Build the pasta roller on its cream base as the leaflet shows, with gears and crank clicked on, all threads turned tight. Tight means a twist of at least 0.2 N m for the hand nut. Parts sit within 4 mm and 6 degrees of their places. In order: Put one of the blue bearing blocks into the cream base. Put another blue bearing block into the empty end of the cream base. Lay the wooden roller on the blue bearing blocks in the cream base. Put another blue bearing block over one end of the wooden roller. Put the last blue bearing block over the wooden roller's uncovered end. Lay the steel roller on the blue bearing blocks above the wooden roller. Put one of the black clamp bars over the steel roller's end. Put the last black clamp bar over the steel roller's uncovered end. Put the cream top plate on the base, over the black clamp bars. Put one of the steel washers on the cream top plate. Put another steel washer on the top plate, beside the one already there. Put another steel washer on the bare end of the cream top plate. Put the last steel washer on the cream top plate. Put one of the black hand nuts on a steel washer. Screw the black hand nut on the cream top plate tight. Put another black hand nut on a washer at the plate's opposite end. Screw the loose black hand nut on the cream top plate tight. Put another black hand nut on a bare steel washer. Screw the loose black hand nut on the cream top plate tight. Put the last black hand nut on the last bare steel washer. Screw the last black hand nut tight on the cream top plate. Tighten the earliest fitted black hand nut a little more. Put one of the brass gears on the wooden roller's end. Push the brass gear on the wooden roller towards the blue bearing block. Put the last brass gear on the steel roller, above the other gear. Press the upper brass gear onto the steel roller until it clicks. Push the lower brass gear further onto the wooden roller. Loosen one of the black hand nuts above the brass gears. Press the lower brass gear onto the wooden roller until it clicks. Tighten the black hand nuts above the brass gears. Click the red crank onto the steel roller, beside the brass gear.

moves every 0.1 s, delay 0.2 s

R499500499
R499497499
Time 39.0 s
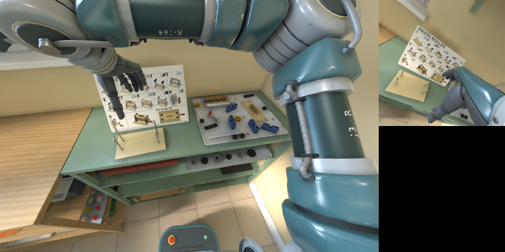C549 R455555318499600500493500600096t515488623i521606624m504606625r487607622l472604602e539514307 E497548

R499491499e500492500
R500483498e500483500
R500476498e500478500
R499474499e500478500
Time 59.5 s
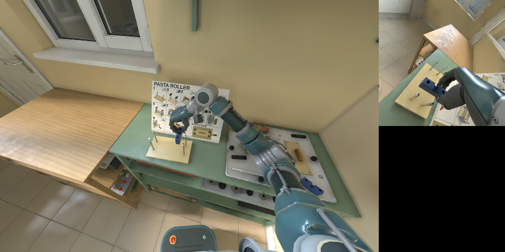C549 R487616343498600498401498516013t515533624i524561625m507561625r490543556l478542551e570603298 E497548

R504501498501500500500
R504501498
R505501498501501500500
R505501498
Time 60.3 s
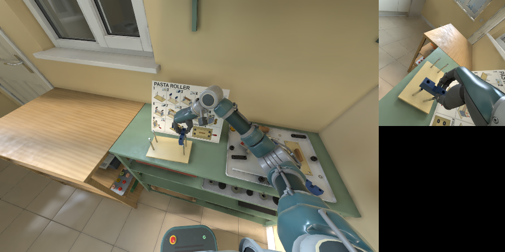C549 R491617342498600499401498517013t515533624i523562625m506561624r490543556l478542551e574604295 E497548

R503502498
R500503499
R498504500
R498503500
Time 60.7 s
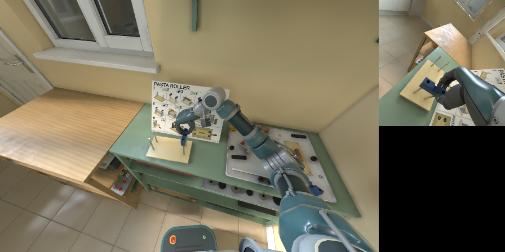C549 R493618342497600500401497517013t515533624i523562625m506561624r490543556l478542551e576604294 E497548

R499503499
R499504498
R499504498
hold
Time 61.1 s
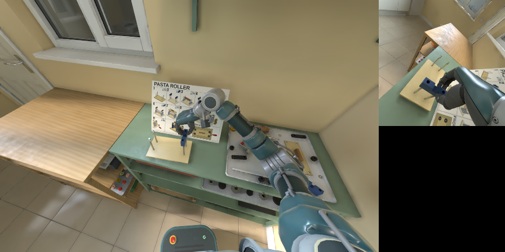C549 R493619342497600500401498517013t515533624i523562625m506561624r490543556l478542551e576605294 E497548

hold
R499501499
R499510499500500501500t500516494m500492497
R499521499
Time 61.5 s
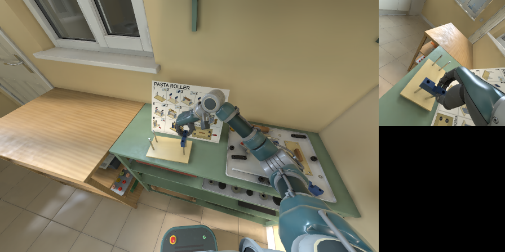C549 R493621342498600500401498517013t515533624i523562625m506561624r490543556l478542551e576606293 E497548

R499528499
R498536498
R498540499500500500500
R498539499
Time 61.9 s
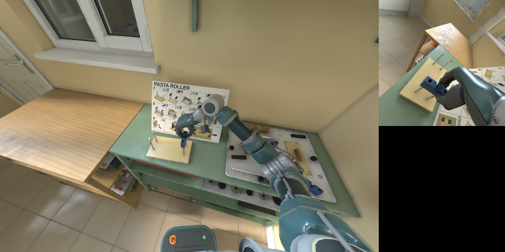C549 R493627343496600501402496517013t514534623i523562625m506561624r490543556l478542551e576608292 E497548

R497530496t501508498i500497500m500496499
R499522497t500504499
R499514497t500504499i500496499
R500509497i500495499m500497500
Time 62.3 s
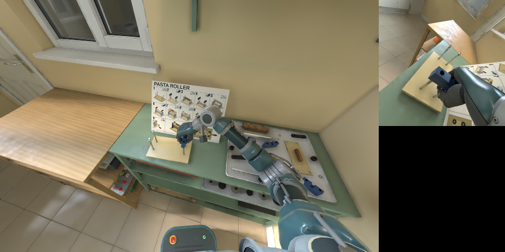C549 R492641342496600500402496517000t517546619i522556623m506555622r490544555l478542551e576613286 E497548

Rt499503499i500496499m500498500
Rt499501500i500498499m500499500
Rt499499501i499499500m500499500
R502499498t499497502i500500501m500501501r500499502l500499501
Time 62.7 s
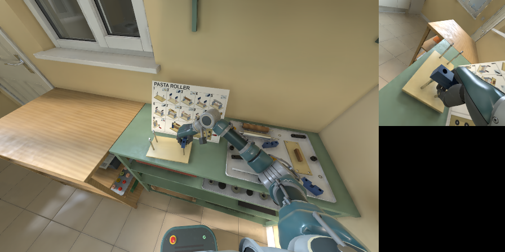C549 R492644343496600500402496517000t517546620i523555624m506554623r490544555l478542551e575614286 E497548

R502498499501501499500t498492503i500503501m500504502r500498506l501498505
R502498499t498489503i501505501m500506502r500498506l501497506
Rt498489502m500505501l501498506
Rr500499503l500499504
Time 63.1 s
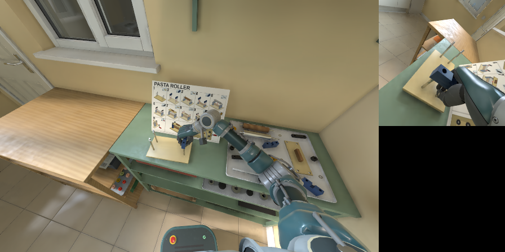C549 R493644343497600500402497518000t517542622i523556625m506556624r490542558l478541552e576614286 E497548

Rt500498500i500501500r500499504l500500502
Rl500500502
Rr500500504l501500501
Rr500500503
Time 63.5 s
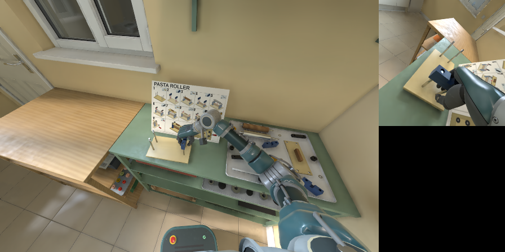C549 R493644343497600501402497518013t515532624i524561625m506561625r490541564l478539559e576614286 E497548

hold
hold
hold
R499500500
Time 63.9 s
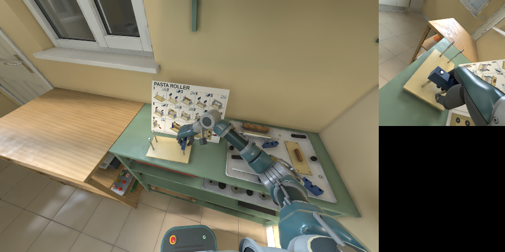C549 R493644343497600501402497518013t515533624i524561625m506561625r490540568l479539560e576614286 E497548

R500500502r500500499
hold
hold
Rr500500499
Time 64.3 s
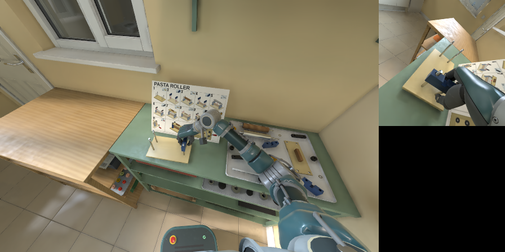C549 R493644343497600501402497518014t515532624i524561626m506561626r490540567l479539560e576614286 E497548

R499499499t500499500i500501500m500502500
Ri499502500
Rt500497501i499503500m500503500
Rt500493500i500506500m500506500
Rt500494500
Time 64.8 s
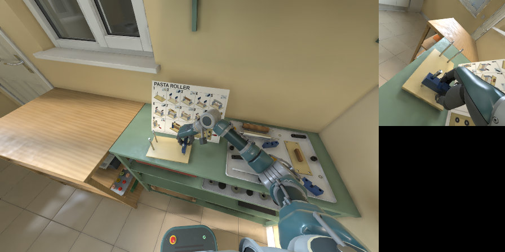C549 R493644343497600501402497518017t515531624i524563626m507563626r490540566l479539560e576614286 E497548

hold
hold
hold
hold
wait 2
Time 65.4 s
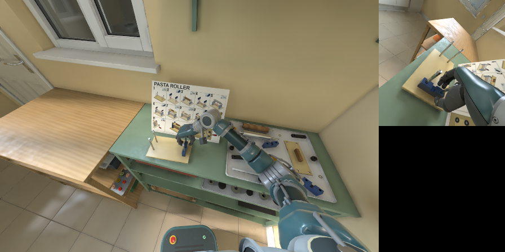C549 R493644343497600501402497518028t515525624i524568626m507568626r490540566l479539560e576614286 E497548

hold
R499487499
R500473499
R503460498
R508454496t500498500i500502500m500502500
R524461492498500500500
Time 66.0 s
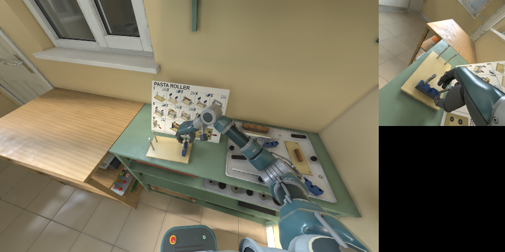C549 R493636343497600501402497518028t515525624i524568626m507568626r490540566l479539560e576612287 E497548

R541475487496501500500
R553491483495502500500
R557501481495501500500
R555505482495501500500
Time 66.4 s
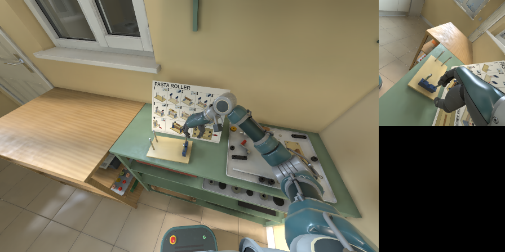C549 R506622340496600498402497519033t515523624i524570626m507573626r490540566l479539560e584606288 E497548

R553506483495501500500
R553506483495501501500
R554506483496501501500
R554505483496501500500
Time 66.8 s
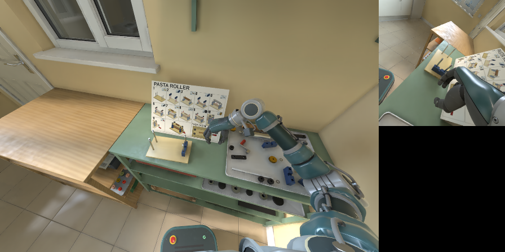C549 R530624333496600492402497521032t515523624i524570626m507571626r490540566l479539560e600601274 E497548

R554505483495501500500
R554506483495501500500
R554506483495501500500
R554505482496501500500e515475474
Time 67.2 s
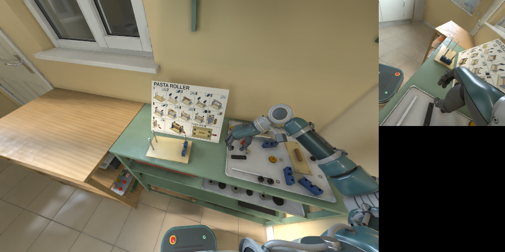C549 R554627326494599486403498523032t515523624i524570626m507571626r490540566l479539560e613592259 E497548

R554505483496502501500e513474477
R554506483495502501500e511473481
R554505483495501500500e508476487
R554505483496501500500
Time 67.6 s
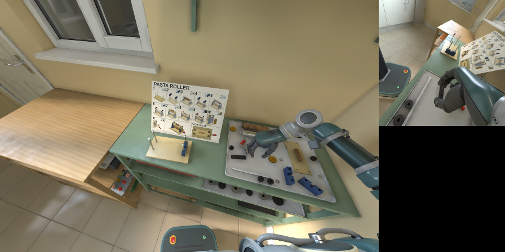C549 R578629319493598480403498525032t515523624i524570626m507571626r490540566l479539560e620581247 E497548

R553505483496501500500
R551505483496501500500
R546504484496501500500
R536503487
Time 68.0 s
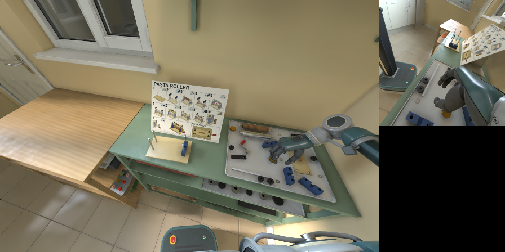C549 R602632312492596474404499527032t515523624i524570626m507571626r490540566l479539560e623571243 E497548

R524502491498500499500
R511501494498500499500
hold
hold
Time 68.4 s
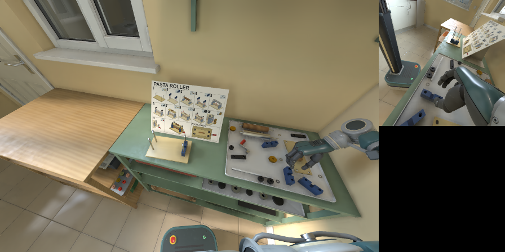C549 R616633308491595471404500528032t515523624i524570626m507571626r490540566l479539560e623571243 E497548

hold
hold
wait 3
R497499500502499500500
R495500502504498500500e498510498
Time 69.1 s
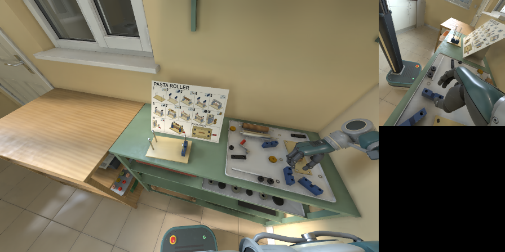C549 R617633308492595470404500528032t515523624i524570626m507571626r490540566l479539560e623571243 E497548

R494501504506498500500e497517497
R495501505508498499500e496521495
R496500505510498498500e495523492
R500499503511499498500e493526488
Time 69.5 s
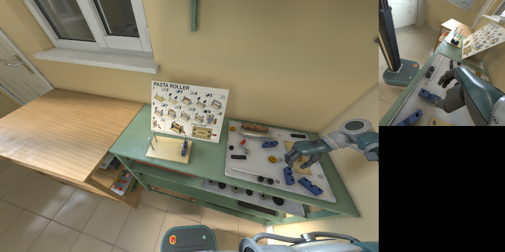C549 R615634310492597476403498526032t515523624i524570626m507571626r490540566l479539560e622575242 E497548

R504497501511501497500e493523486
R507497499510502496500e494519486
R508497497509503496500e494517487
R508497496506503497500e495512490
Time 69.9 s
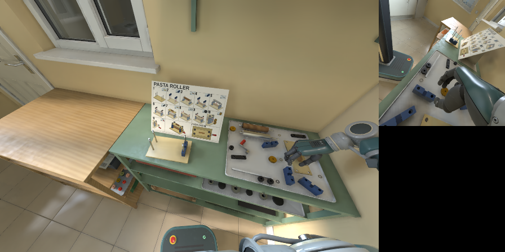C549 R617634312496600492403498526032t515523624i524570626m507571626r490540566l479539560e620585237 E497548

R505497497504502498500
R501498498
hold
R499500499
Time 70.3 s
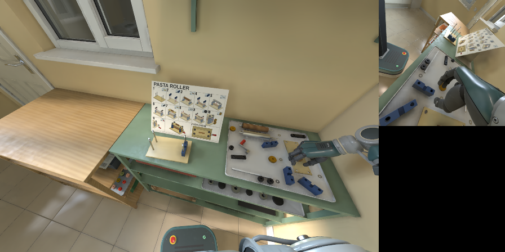C549 R620633311500600500404500529032t515523624i524570626m507571626r490540566l479539560e618590232 E497548

hold
hold
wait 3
R495508496
R491517494
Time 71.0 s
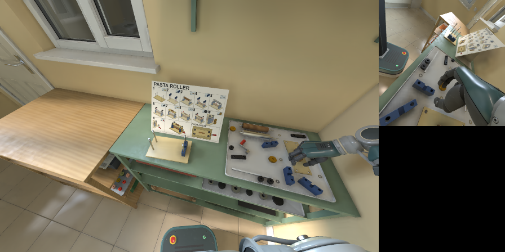C549 R620633311500600500404500529032t515523624i524570626m507571626r490540566l479539560e618590232 E497548

R490525493
R492526495t500503500i500496500m500496500
R495525497t500509500i500491500m500491500
R497519498t500503500i500498500m500498500
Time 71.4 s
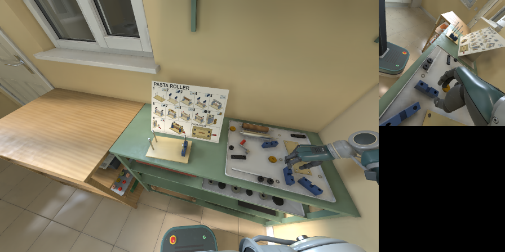C549 R618640309500600500404500529032t515523624i524570626m507571626r490540566l479539560e616594230 E497548

R499510499t501509498i499496499m500496498r500500498l500500499
R499503499t500503500i500495500m500495500r500500499l500501500
Rt500503500i500495500m500495500l500500501
Rt500496501i500496500m500499501r500500501l500500501
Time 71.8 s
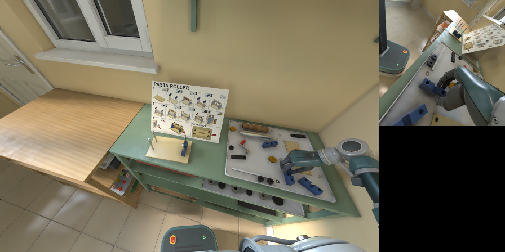C549 R617648309500600500404500529021t515529624i524565625m507565625r490540566l479539559e614597230 E497548

Rt500506498i499499499m500499499r500500499l500500499
Rt501514496i499496498m499497498r500500497l501500497
Rt502519493i499494497m499493496
R499499499t502516495r500500497l501501497
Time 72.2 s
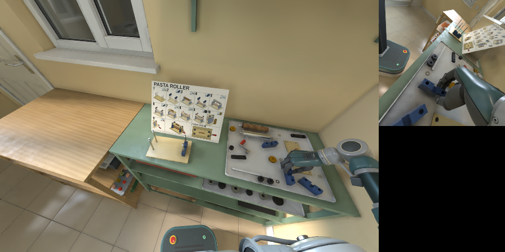C549 R617648309500600500404500529016t515530624i524561626m507562625r490540566l478539560e614597230 E497548

R499497499t502515495i499491497m500491496r500500497
R499486499l501500498
R496474500t501515495m500492497r500500497l500500498
R482469504l500500498
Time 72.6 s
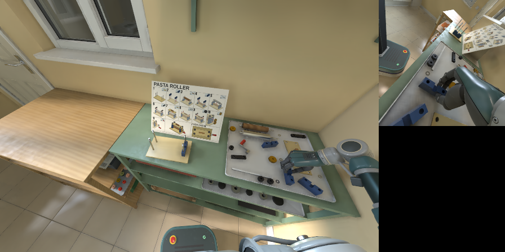C549 R617648309500600500404500529013t516534623i524562625m506562625r490540562l479540556e614597230 E497548

R465470508
R452476511r500501498l500501498e502497504
R445483513
R443487514500500500500
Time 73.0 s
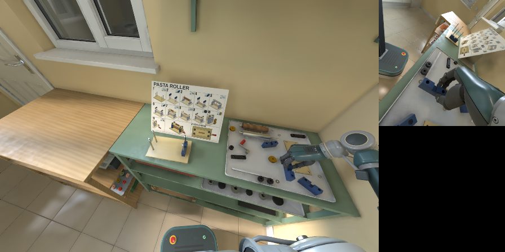C549 R609637311500600500404500529013t516533623i524561625m507562625r490540559l479540554e615595229 E497548

R443487514r500501499l500501498
R442487514500500500500
R442488514
R443487514r499501499
